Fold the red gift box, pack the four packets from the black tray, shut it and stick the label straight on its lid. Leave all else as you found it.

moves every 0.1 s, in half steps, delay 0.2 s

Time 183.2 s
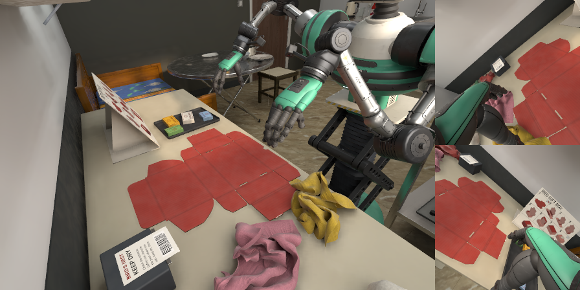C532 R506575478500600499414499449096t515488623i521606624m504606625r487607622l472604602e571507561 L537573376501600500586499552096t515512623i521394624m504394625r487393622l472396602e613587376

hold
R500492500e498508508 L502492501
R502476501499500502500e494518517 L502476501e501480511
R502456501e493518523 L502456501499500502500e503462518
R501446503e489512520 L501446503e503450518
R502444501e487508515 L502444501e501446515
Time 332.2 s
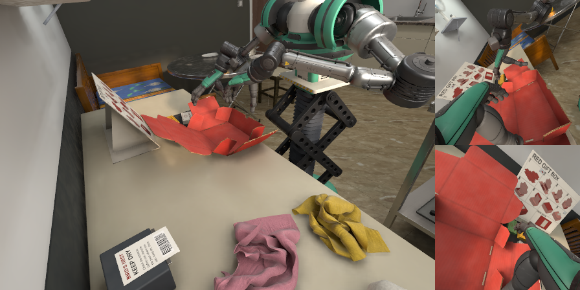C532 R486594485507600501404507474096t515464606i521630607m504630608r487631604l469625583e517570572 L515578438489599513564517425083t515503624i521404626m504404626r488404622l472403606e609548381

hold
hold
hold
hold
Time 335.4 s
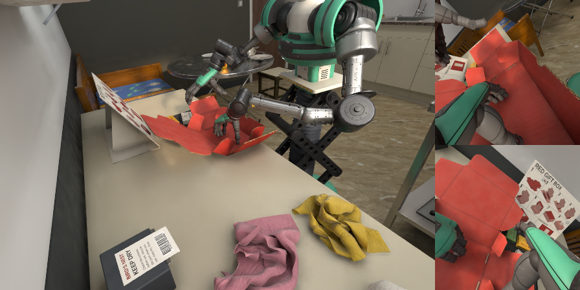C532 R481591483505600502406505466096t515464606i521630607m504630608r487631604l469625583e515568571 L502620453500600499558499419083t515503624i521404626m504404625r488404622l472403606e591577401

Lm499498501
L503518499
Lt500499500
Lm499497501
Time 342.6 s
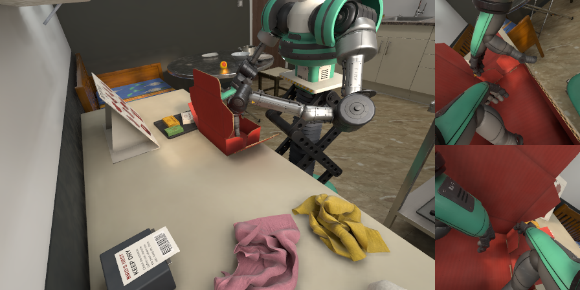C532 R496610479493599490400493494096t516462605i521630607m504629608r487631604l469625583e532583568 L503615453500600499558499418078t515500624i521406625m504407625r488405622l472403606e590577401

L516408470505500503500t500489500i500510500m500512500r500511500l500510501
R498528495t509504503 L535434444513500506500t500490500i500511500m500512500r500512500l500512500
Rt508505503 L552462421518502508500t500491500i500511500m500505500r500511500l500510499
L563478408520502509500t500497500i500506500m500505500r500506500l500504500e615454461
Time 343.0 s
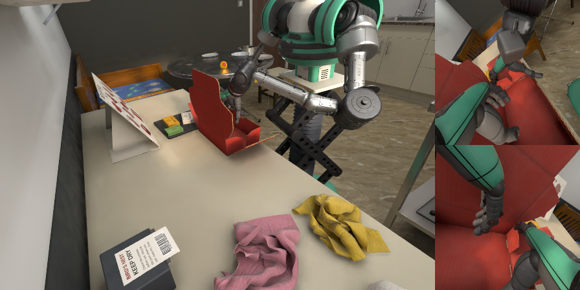C532 R496610479493599490400493494096t516463605i521630607m503630608r487631604l469625583e532583568 L505595450498600502558502419048t515485624i521421626m504423625r488420622l473417610e589571396

L562480405519500511500t500498500i500503500r500503500l500505500e616452474
Rt507505503m501496503 L561482407519500511500t500497500e609462493
L560484409519502511500t500495499i500505499r500504500l500506500e594486515
L559490406519502511500t500499500i500503500m500502500l500502500e579512535
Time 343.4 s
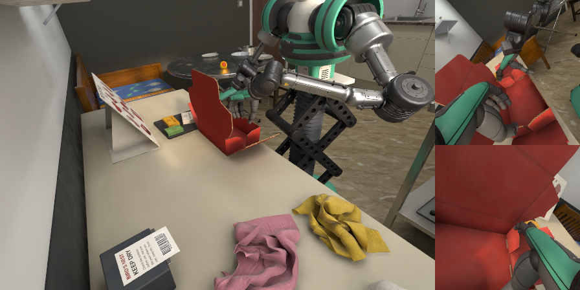C532 R496610479493599490400493494096t516462605i521630607m503631608r487631604l469625583e532583568 L518589432489598515557518420035t515479624i521429626m504430625r488429622l473425609e611562388

R500528496t506505503 L560500404521502512500t500499500i500501500m500501500l500502500
L556524405525506514500t501490498i500505499m500503499
Rt505505503 L551546405526510514500t500499500i500501500m500501500l500501500
L544562406528510515500t500498500i500502500m500501500
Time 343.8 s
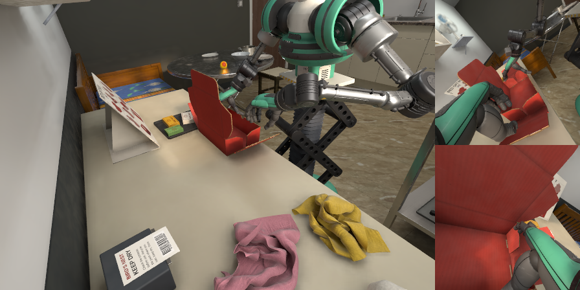C532 R496610479493599490400493494096t517462605i521630607m504631608r487631604l469625583e532583568 L529586417481594527553533422030t515477624i521432625m504431625r488432622l473429609e629564394

L540562415528510515500t499503501i500498500
L524544447518508508500
Rt505506504
Rm501495503 L498506495
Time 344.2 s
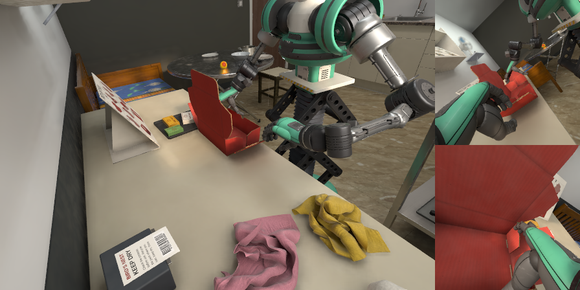C532 R496610479493599490400492494096t516463605i521630607m504631608r487631604l469625583e532583568 L540597398472583549542556429025t515473624i521434625m504433625r488432622l473430609e629570400

hold
L498508495t500503500i500496500m500497500r500496500l500497500
L501538489t500509500i500491500m500491500r500491500l500491500
Rt505506504m500494503 L503564488500498500500t500513500i500487500m500487500r500487500l500487500e494508504
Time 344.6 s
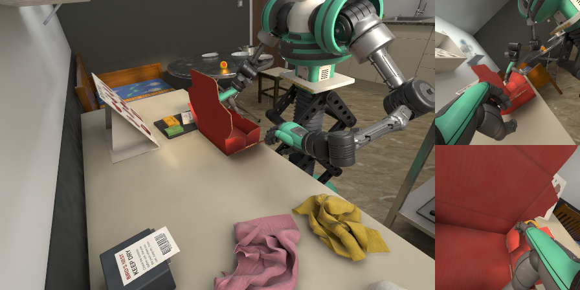C532 R496610479493599490400492494096t515463605i521630607m505631608r487631604l469625583e532583568 L541598397473583549541556428026t515474624i521433625m504433625r488432622l473430609e628570400

L490562511
Rm499494503 L475538539
L465500556m500498500
L462470557t500501500
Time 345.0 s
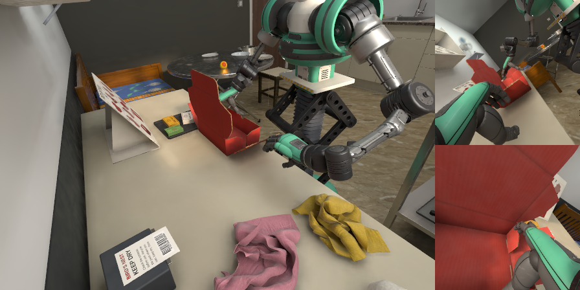C532 R496610479493599490400492494096t515463605i521630607m505630608r487631604l469625583e532584568 L540609398472583549542556429051t515486624i521420625m504420625r488419622l473417609e627572401

L461458559t500505500i500495500m500495500r500495500l500498500
Rm499496503 L461460561
L460464563m500496500e494502499
L459466565m500498500l500498500
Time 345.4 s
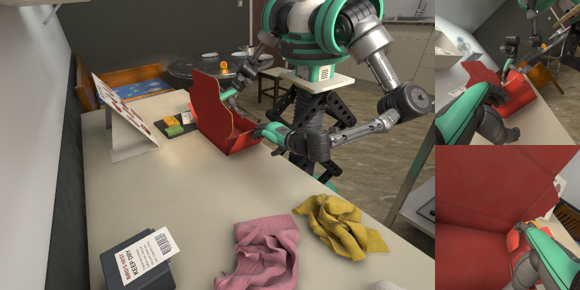C532 R496610479493599490400493494096t515463605i521630607m504630608r487631604l469625583e532584568 L533603411473583549542556428058t515490624i521417625m504417625r488416622l473415609e627574403

L457474568m500498500
Rt505506504 L458484566l500498500
Rm501496503 L466496555
L476506537
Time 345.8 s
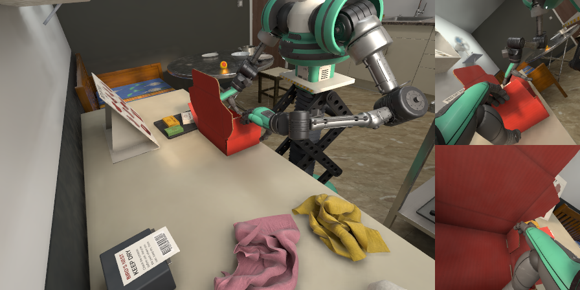C532 R496610479493599490400493494096t515463605i521630607m503630608r487631604l469625583e532583568 L524596425473583549542556428062t515492624i521415625m504414625r488414622l473412609e624575403

L484508519
Rm501496502
Li501498501
hold
